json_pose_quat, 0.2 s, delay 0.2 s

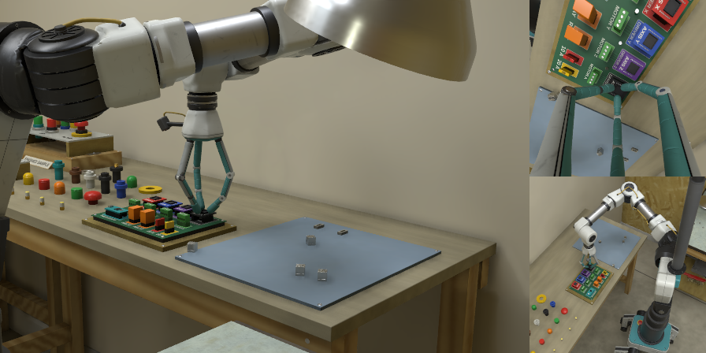R 498 -133 40, 1 0 -100, 96 -26 1, 15, tips 0 -14 198, 12 6 198, -13 7 198. Base. Camera -681 -868 418, 87 44 -22, 45 -89 2
{"arm": {"position": [0.498, -0.133, 0.040], "rotation": [0.002, 0.795, 0.607, 0.003], "gripper": 0.015, "thumb": [0.000, -0.014, 0.198], "index": [0.012, 0.006, 0.198], "middle": [-0.013, 0.007, 0.198]}, "base": [0.000, 0.000, 0.000]}

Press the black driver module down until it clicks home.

{"arm": {"position": [0.472, -0.145, 0.061], "rotation": [0.000, 0.767, 0.642, -0.001], "gripper": 0.029, "thumb": [0.000, -0.020, 0.200], "index": [0.017, 0.011, 0.199], "middle": [-0.018, 0.011, 0.199]}}
